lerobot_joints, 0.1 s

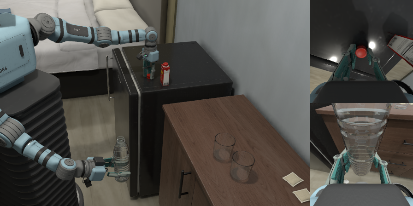R joints 29 -11 42 65 -44 -93, 538 61 782, 51 76 -39, 83 -56 0, 57. L joints 38 58 39 42 -94 28, 326 634 870, 0 0 -100, 94 -34 0, 30. Torso joints 342. Camera 1050 -658 1717, -38 72 -57, 87 49 4
{"right_j1.pos": 29.3, "right_j2.pos": -11.3, "right_j3.pos": 41.7, "right_j4.pos": 65.0, "right_j5.pos": -44.4, "right_j6.pos": -93.0, "right_grip.pos": 48, "left_j1.pos": 38.2, "left_j2.pos": 58.2, "left_j3.pos": 38.9, "left_j4.pos": 42.1, "left_j5.pos": -93.7, "left_j6.pos": 28.4, "left_grip.pos": 25, "t1.pos": 342.3}

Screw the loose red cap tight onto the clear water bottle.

{"right_j1.pos": 29.0, "right_j2.pos": -11.3, "right_j3.pos": 42.4, "right_j4.pos": 64.7, "right_j5.pos": -44.6, "right_j6.pos": -92.6, "right_grip.pos": 44, "left_j1.pos": 37.6, "left_j2.pos": 59.0, "left_j3.pos": 40.9, "left_j4.pos": 43.1, "left_j5.pos": -95.1, "left_j6.pos": 29.3, "left_grip.pos": 13, "t1.pos": 342.4}
